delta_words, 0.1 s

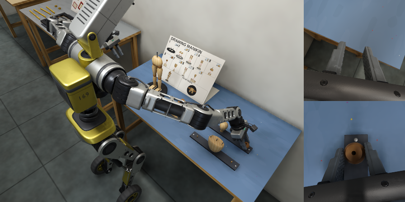R 472 948 598, 45 84 -31, -57 0 -82, 35. L -235 824 1242, 48 82 -32, -56 1 -83, 31. Base. Camera 979, -1 72 70, 100 1 0

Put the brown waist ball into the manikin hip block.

R left 1 away 1 close 10 L right 0 B500500500
